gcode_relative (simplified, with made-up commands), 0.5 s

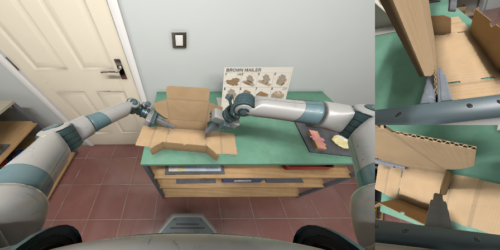R 565 -108 98, 20 40 -89, -3 -91 -41, 0. L 663 93 20, -10 -82 -56, -99 10 2, 3. Base. Head 0 50. Camera 131 0 666, 64 0 -77, 0 -100 0

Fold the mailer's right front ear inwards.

T1 G91 G1 X-99.7 Y-44.4 Z-6.3 A5.0 B5.9 C0.5 S0.2
T2 G91 G1 X-0.2 Y-0.5 Z0.2 A0.0 B0.0 C0.0 S0.0
